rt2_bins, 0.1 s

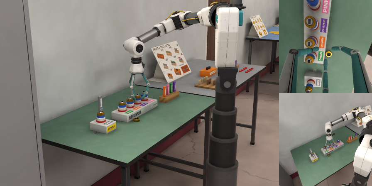R 480 -277 126, 0 0 -100, -66 75 0, 53, tips 0 -33 199, 28 16 200, -28 16 199. Base. Camera 182 1844 795, 13 -95 -29, -99 -13 -2

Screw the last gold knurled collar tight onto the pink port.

0 128 132 126 128 128 142 178 128 128 128 128 128 128 128 128 128 128 128 128
